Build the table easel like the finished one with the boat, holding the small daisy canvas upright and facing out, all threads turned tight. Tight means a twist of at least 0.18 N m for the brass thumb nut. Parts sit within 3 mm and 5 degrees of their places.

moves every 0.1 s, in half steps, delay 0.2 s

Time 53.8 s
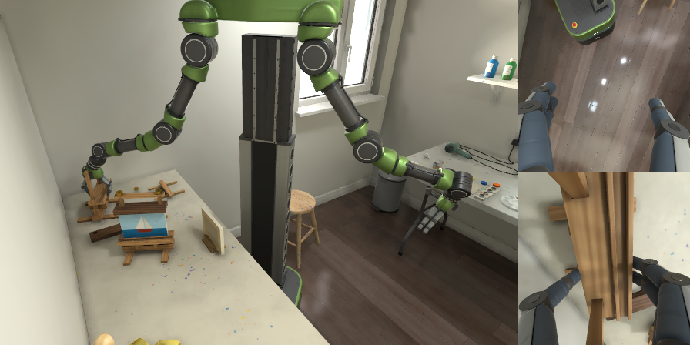C528 R307707582501600503598498522064t500461645i512542646m488542646e403620575 L677692511471595510569513571126t500575645i512426647m488426647e603612519

R500524503
R502520501
R502516501
R500510500
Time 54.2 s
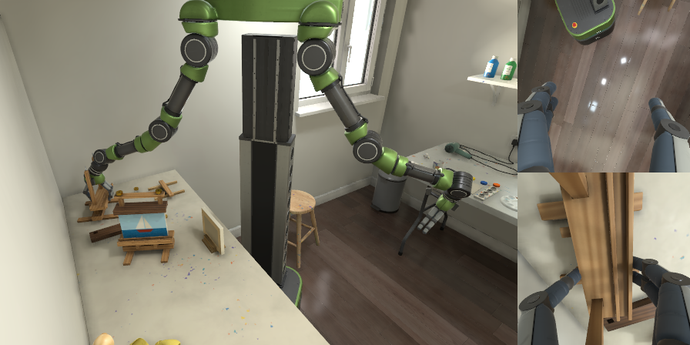C528 R307714582501600503598498522064t500461645i512542646m488542646e399617575 L677692511471595510569513571126t500575645i512426647m488426647e603612519

hold
hold
R502504501501500498500
hold
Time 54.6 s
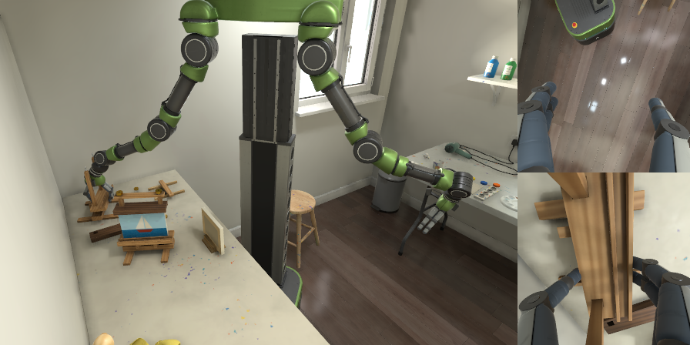C528 R307715582500600504598499522064t500461645i512542646m488543646e398617575 L677692511471595510569513571126t500575645i512426647m488426647e603612519

hold
hold
R499500502500500500500
hold
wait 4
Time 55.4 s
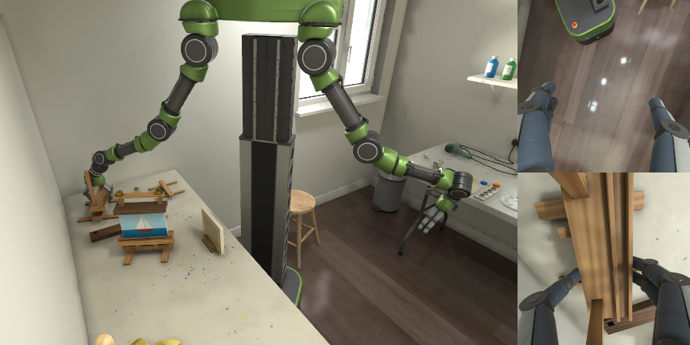C528 R306715582501600504598498522064t500461645i512542646m488543646e398617575 L677692511471595510569513571126t500575645i512426647m488426647e603612519

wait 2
Rt500521496i500480497m500480497 L502496501
R502502501t500510499i500491499m500491499 L511484498497500493500
Rt500499500i500501500m500500501 L525466493494500484500
Rt500499500i500502500m500502500 L541444487492500477500
Rt500498500i500503500m500503500 L554428482491500474500
Rt500497500i500503500m500503500 L567414478491500474500
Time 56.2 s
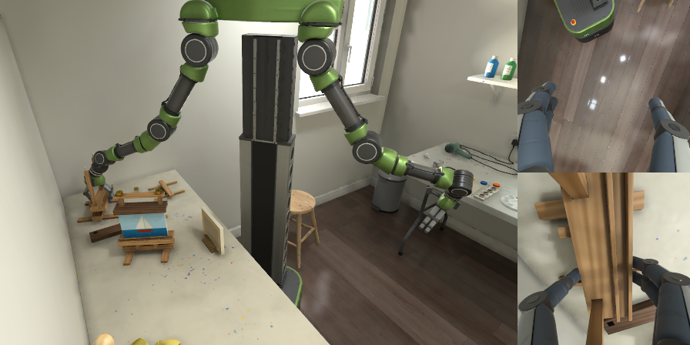C528 R307715582501600504598499522065t500461645i512543646m488543646e398617575 L679691510473596510570512571126t500575645i512426647m488426647e602613520

R499494502t500489500i500508500m500508500 L572408477491500474500
R499474502t500488500 L575406477492500477500
R503454502t500491500i500505500m500505500 L575408477494500481500
R521434505 L576406475494500484500
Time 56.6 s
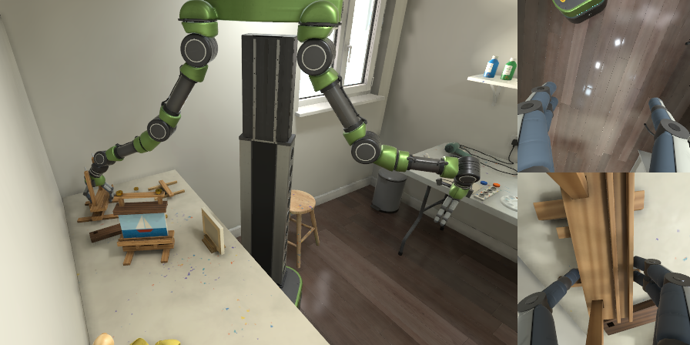C528 R307715582501600504598498522075t500456645i512547647m488547647e398617575 L690675506491599504571504570126t500575645i512426647m488426647e602613520

R544426511 L576408475495500487500
R576432517 L575408477496500488500
R603442521500500497500 L574410478497500490500
R615444510501494496500 L565418480
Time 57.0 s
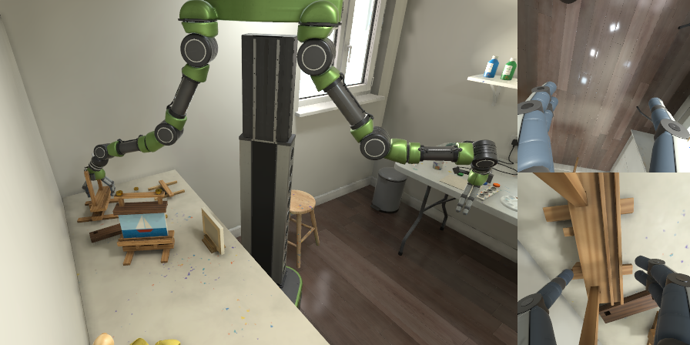C528 R309705583501600504598499522088t500447645i512552647m488552647e407622574 L704659502501600500571499570126t500575645i512426647m488426647e609607517

R611438495501488491500 L559428482
R595426469505480486500 L545442485500500503500
R578418447505472482500 L531456490
R567414432507466480500 L516474494500500503500
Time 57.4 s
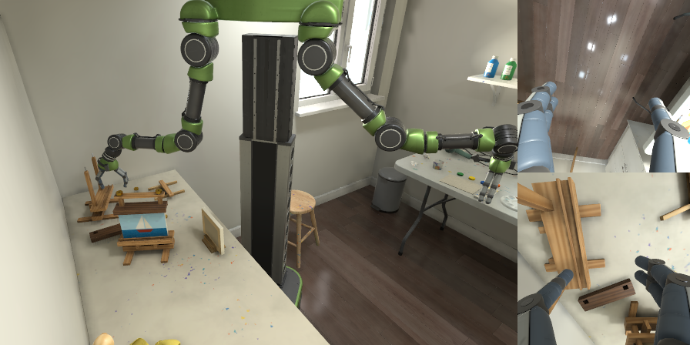C528 R328694585502600505597497525088t500447645i512552647m488552647e428628572 L717644498505600499571497570126t500575645i512426647m488426647e620596514

R563416424507464480500
R565418421505462479500 L499494502
R569420422505460479500
R574424422504460481500
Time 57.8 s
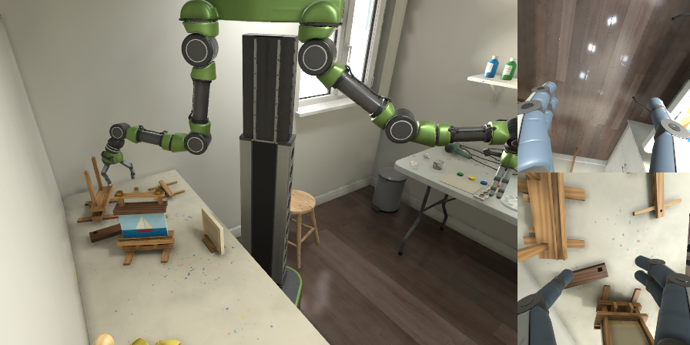C528 R342679574511599510590486542088t500447645i512552647m488552647e437629570 L721639496503600499571498570126t500575645i512426647m488426647e625589512

R578428420503458482500
R582434421501458484500
R587438422499456484500
R591446422498456486500
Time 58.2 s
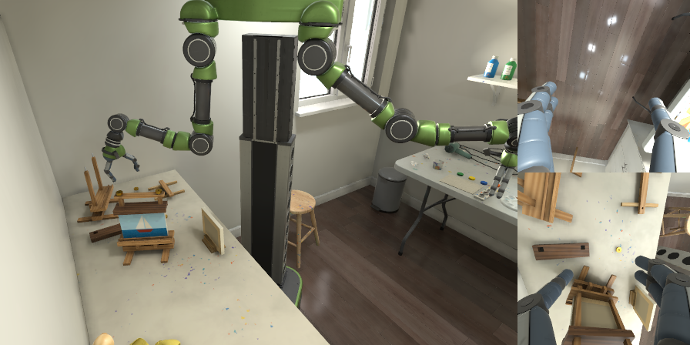C528 R353666562517597516578476559088t500447645i512552647m488552647e441630569 L721639496504600499571498570126t500575645i512426647m488426647e625589512

R596450423498456486500
R599456425496456488500
R603462426495454489500
R607470428492454490500
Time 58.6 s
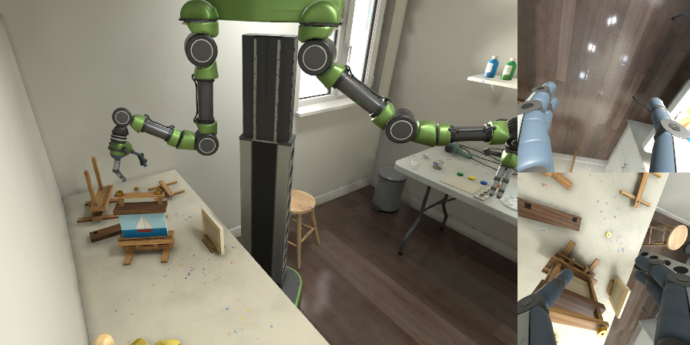C528 R371654546520595522555470578088t500447645i512552647m488552647e446630569 L721639496504600499571498570126t500575645i512426647m488426647e625589512

R611476429491454491500
R613482433489454492500
R615488434487454494500
R617494438486454495500
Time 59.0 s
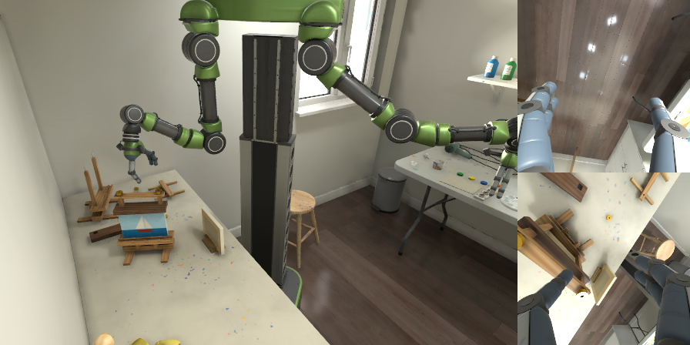C528 R390648533518595525529471591088t500447645i512552647m488552647e452630573 L721639496504600499571498570126t500575645i512426647m488426647e625589512

R618500439485456497500
R619506442483456496500
R621512443481456496500
R621518446481456496500
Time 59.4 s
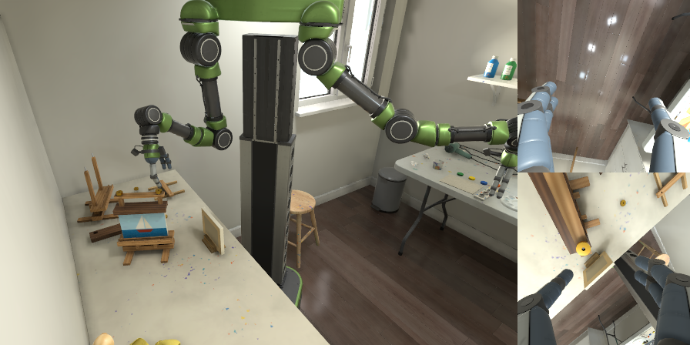C528 R408646523514596523506476597088t500447645i512552647m488552647e457628581 L721639496504600499571498570126t500575645i512426647m488426647e625589512

R622522448480458498500
R622526451478458500500
R624530452478460500500
R624534455477460498500
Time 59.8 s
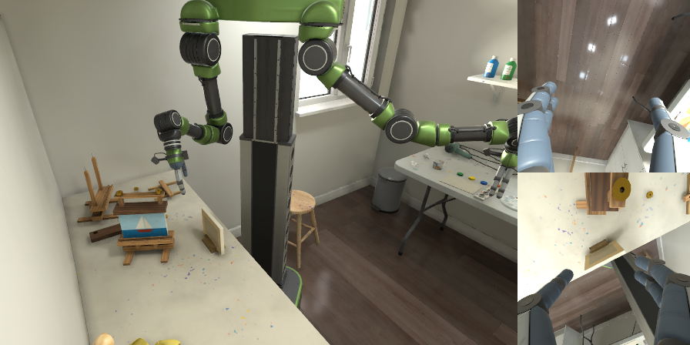C528 R432649511509598516476487596088t500447645i512552647m488552647e456627591 L721639496504600499571498570126t500575645i512426647m488426647e625589512

R623538457477460498500
R621542460476460500500
R620546462476462500500
R620548464474464499500
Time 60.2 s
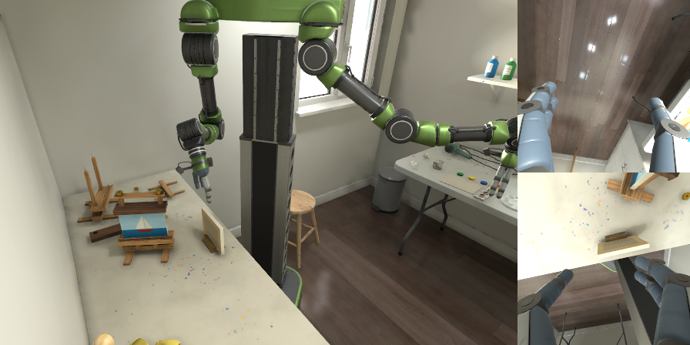C528 R454654503505600505453498588088t500447645i512552647m488552647e447625598 L721639496504600499571498570126t500575645i512426647m488426647e625589512

R617550465473464500500
R609548469476466500500
R596544474478470500500
R577536481481478499500
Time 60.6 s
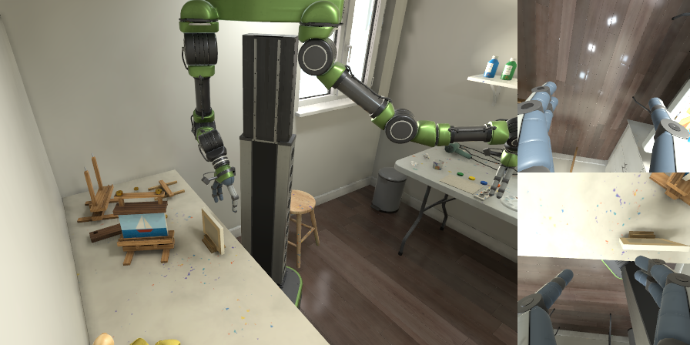C528 R472661497504600493437508577088t500447645i512552647m488552647e438626596 L721639496504600499571498570126t500575645i512426647m488426647e625589512

R555526487486484500500
R532516493
R513506499497496498500
R502502501
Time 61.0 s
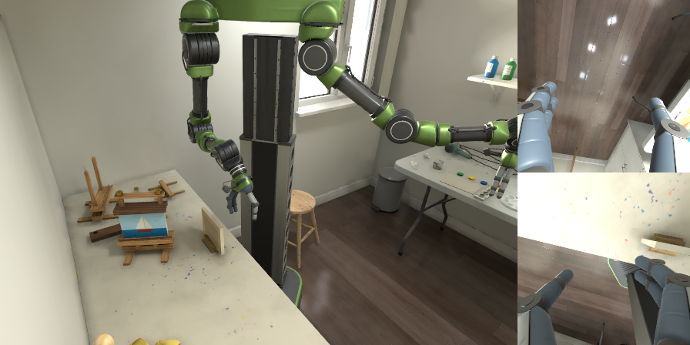C528 R490669492505598480424516563088t500447645i512552647m488552647e435627591 L721639496504600499571498570126t500575645i512426647m488426647e625589512

hold
hold
hold
hold
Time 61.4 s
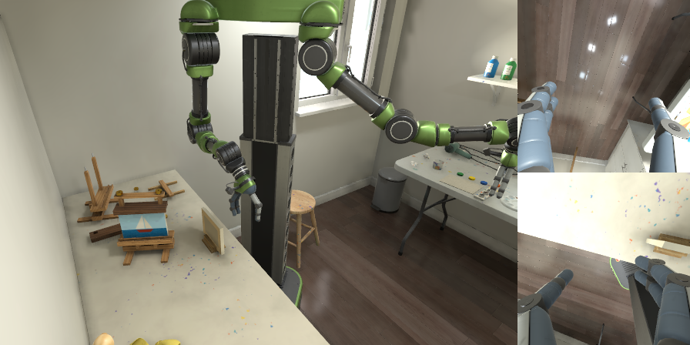C528 R491670491506598479423518562088t500447645i512552647m488552647e435627590 L721639496504600499571498570126t500575645i512426647m488426647e625589512

B498496494
B495488482
B492478469
B489470458
B485463447
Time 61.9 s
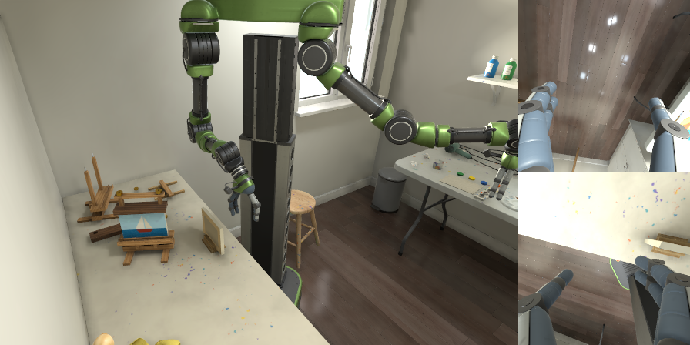C528 R489670492505598479425518563088t500447645i512552647m488552647e434627593 L719640492503600499573498569126t500575645i512426647m488426647e621589511

B482457438
B480453431
B479450427
B477448423
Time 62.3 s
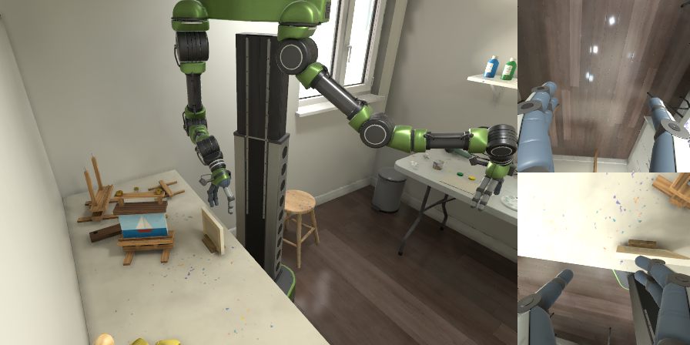C528 R463670507503598479435518574088t500447645i512552647m488552647e425627615 L690639471503600498582498557126t500575645i512426647m488426647e598590505

B477447423
B477449424
B479452428
B481455434
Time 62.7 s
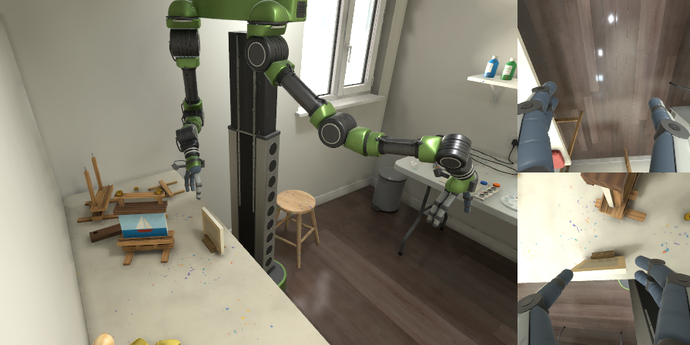C528 R436670530498598479451518585088t500447645i512552647m488552647e419627647 L651639451503600498592498540126t500575645i512426647m488426647e563589501

B484460443
B487467452
B490475463
B493483475
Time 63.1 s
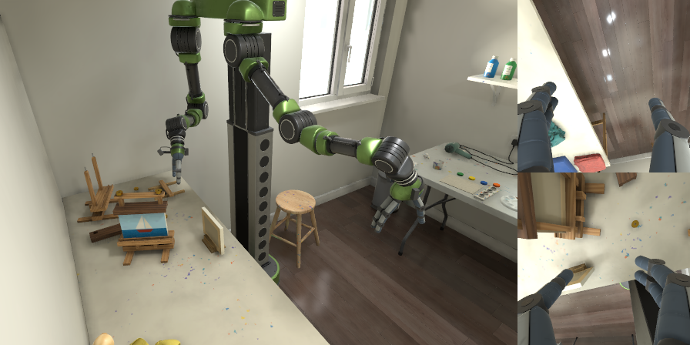C528 R412670561494598479470518594088t500447645i512552647m488552647e420627677 L606638439503600497598498520126t500575645i512426647m488426647e532589505

R502500497 B497492488
hold
hold
L500502497
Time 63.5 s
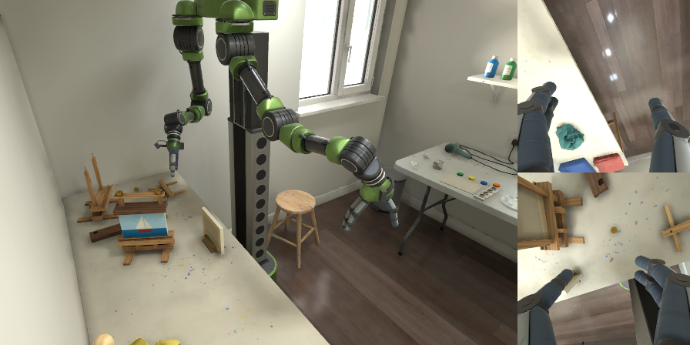C528 R403670577492598480479518596088t500447645i512552647m488552647e422627689 L585638436502600497599498510126t500575645i512426647m488426647e520589509

hold
hold
hold
hold
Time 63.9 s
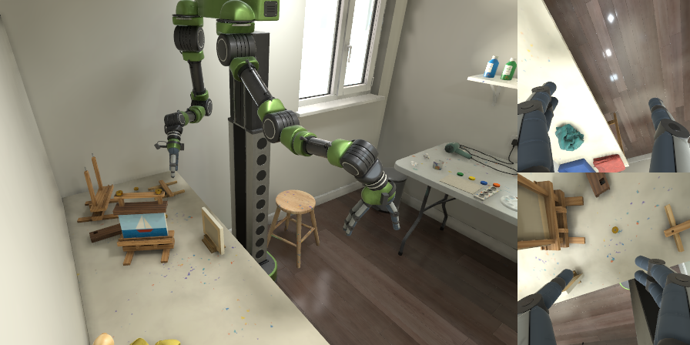C528 R404670575492598480479518596088t500447645i512552647m488552647e422627688 L585639435502600497600498510126t500575645i512426647m488426647e520589508

hold
hold
hold
hold
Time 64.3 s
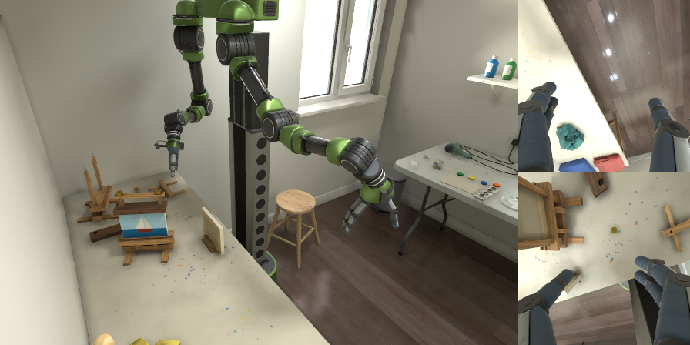C528 R403670576492598480479518596088t500447645i512552647m488552647e422627689 L585639436502600497600498510126t500575645i512426647m488426647e520589509

hold
R499504504 L499502504
R500514503e498516499 L499512504e501512498
R500530503e500532497 L500528503e501528498
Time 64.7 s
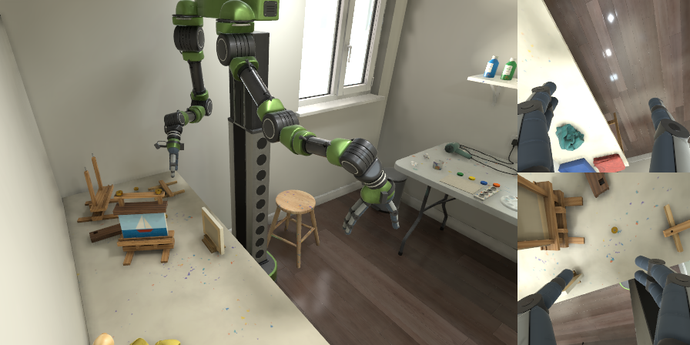C528 R403670576492598480479518596088t500447645i512552647m488552647e422627689 L585639435502600497600498510126t500575645i512426647m488426647e520589509

R499544502e500548497 L500544503e501544498
R499556502e498552499 L499556502e501548498
R499562502e498552499 L499560502e501550498
R500558503e498552499 L499556502e501550498
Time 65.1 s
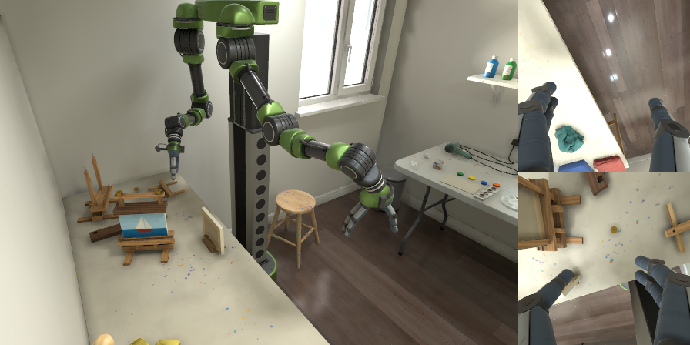C528 R403674576492598480479518596088t500447645i512552647m488552647e422631689 L585642436502600497600498510126t500575645i512426647m488426647e520593509

R499554502e498552499 L499552504e501550498
R499550502e498552499 L499550504e501548498
R499550502e498550499 L499548504e501548498
R500548503e498550499 L500546503e501546498
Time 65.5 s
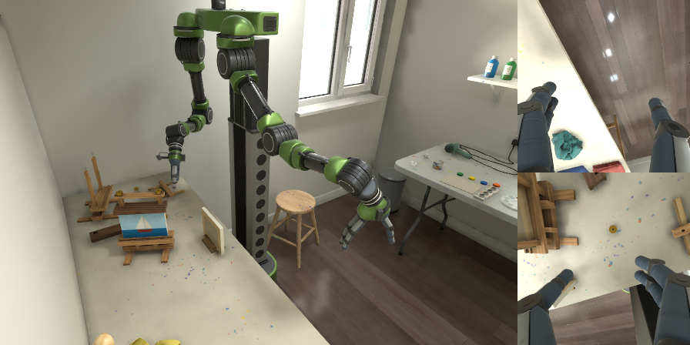C528 R403684576492598480479518596088t500447645i512552647m488552647e422641689 L585653435502600497600498510126t500575645i512426647m488426647e520603509

R500548503e498550499 L500546503e501546498
R500548503e498550499 L500546503e501546498
R499548502e498550499 L499546502e501546498
R499546502e500550497 L499544502e501546498
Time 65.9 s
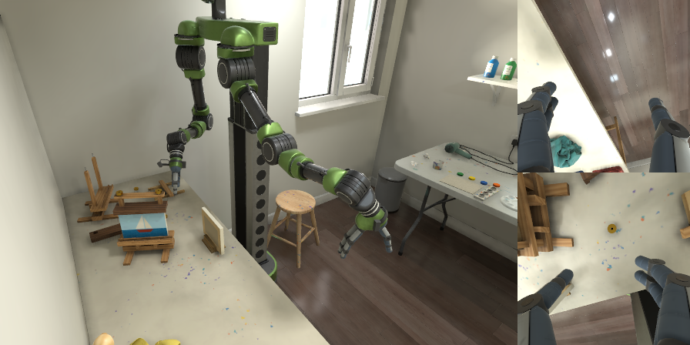C528 R403695576492598480479518596088t500447645i512552647m488552647e422649689 L585663435502600497600498510126t500575645i512426647m488426647e520612509

R499540502e500550497 L499540502e501546498
R500530503e500546497 L500530503e501542498
hold
hold
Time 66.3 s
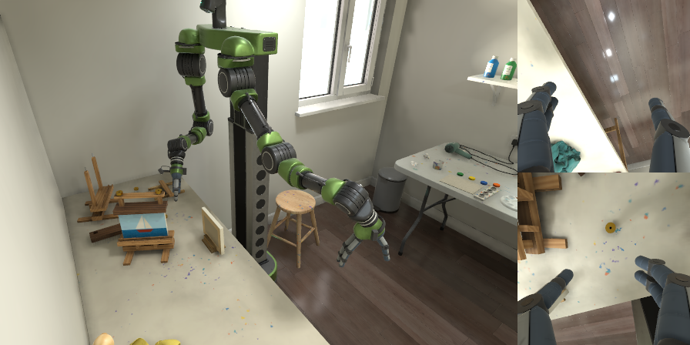C528 R403702576492598480479518596088t500447645i512552647m488552647e422658689 L585671435502600497600498510126t500575645i512426647m488426647e520620509

hold
hold
hold
R500498500500490507500t500505500i500496500m500496500
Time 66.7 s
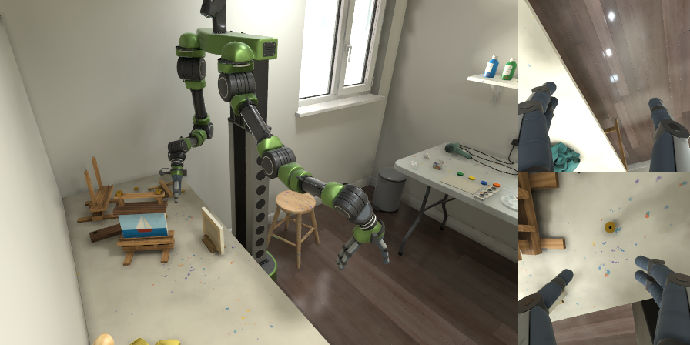C528 R403705576492598480479518596088t500447645i512552647m488552647e422662689 L585674435502600497600498510126t500575645i512426647m488426647e520624509

R500496500502480514500t500513500i500488500m500488500
R503492500503466524500t500513500i500488500m500488500
R504488498504456529500t500513500i500488500m500488500
R504488498505448535500t500512500i500488500m500488500
